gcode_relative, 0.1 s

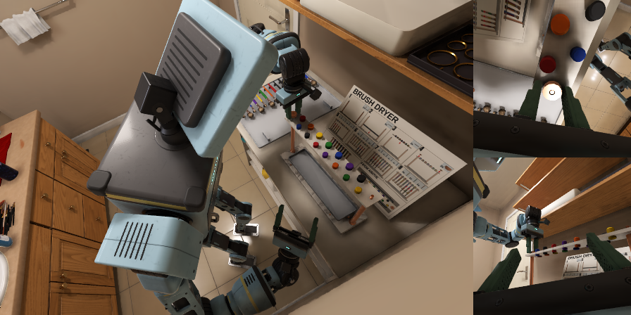R 356 -75 196, 18 71 68, 93 -35 13, 99. L 338 285 271, 0 0 -100, -78 -63 0, 31. Base. Camera 339 -307 906, -24 51 -82, 97 14 -20

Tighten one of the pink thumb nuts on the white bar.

T2 G91 G1 X0.1 Y-0.1 Z0.7 A0.0 B0.0 C0.5 S40.9
